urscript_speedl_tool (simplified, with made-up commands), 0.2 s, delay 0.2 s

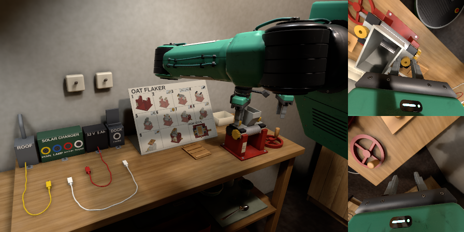R 583 491 1200, 0 100 1, 2 -1 100, 46. L 297 439 973, 0 100 0, -56 0 -83, 29. Base. Camera 1447, 1 40 92, 100 -3 0

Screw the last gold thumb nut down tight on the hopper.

right: speedl(in_tool([0.000, 0.000, 0.000, 0.00, 0.00, 0.00]), a=5)
right: rq_move(149)
left: speedl(in_tool([0.002, -0.002, -0.002, -0.02, -0.01, -1.16]), a=5)
left: rq_move(187)
set_base([0.000, 0.000, 0.00])
